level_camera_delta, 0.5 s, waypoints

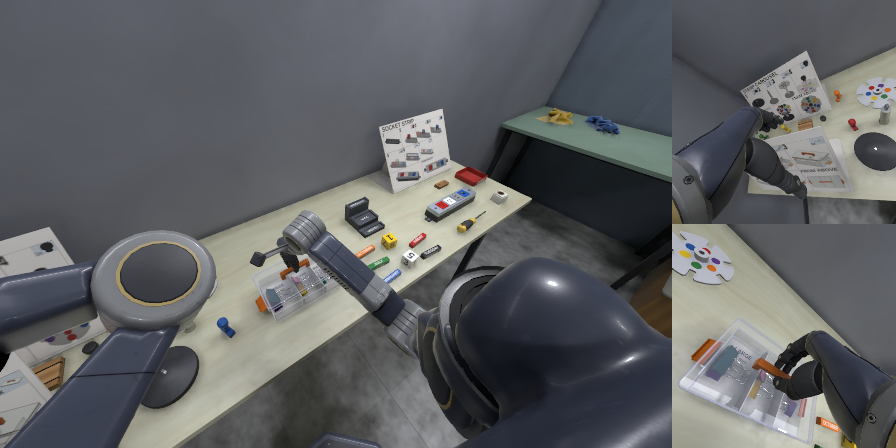R -120 559 430, 8 100 -3, -55 7 83, 9, tips 15 34 125, 24 58 126, 6 58 126, -10 43 56, -22 41 51. L -490 293 64, 0 100 0, 81 0 -58, 96, tips 15 12 123, 21 -106 124, 4 -106 125, -13 -107 122, -28 -104 102. Base. Camera 668, 0 68 73, 100 0 0

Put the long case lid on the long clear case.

R501517500500500499491t501516495i499492497m500493497r500500500l501499501 L500500500 B500500500
